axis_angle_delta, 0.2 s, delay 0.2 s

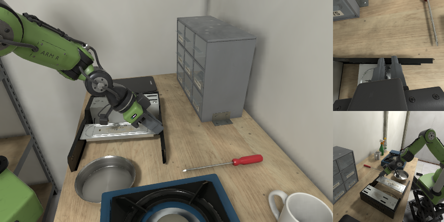R 231 508 939, 42 49 -77, 76 -66 -1, 13. Camera 563 84 1335, -48 69 -54, 83 56 -2

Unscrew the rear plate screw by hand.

position: 0.0 0.0 0.0; rotation: -0.01 -0.02 -1.00 18.1
